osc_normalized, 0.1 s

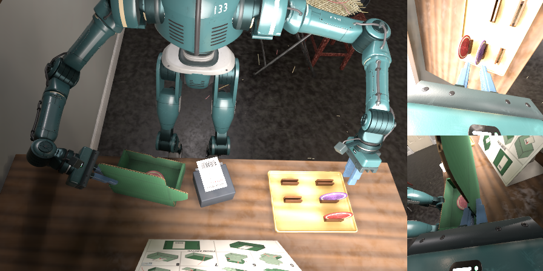R 520 -226 147, 8 81 -59, 99 -10 -1, 7. L 473 503 164, 39 3 -92, -92 -4 -39, 24. Base. Camera 814 25 939, -51 2 -86, -5 100 5

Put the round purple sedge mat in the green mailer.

[0.000, 0.000, 0.000, 0.000, 0.000, 0.000, 1.00, 0.036, -0.006, -0.036, -0.005, 0.105, 0.000, 0.57, 0.000, 0.000, 0.000]
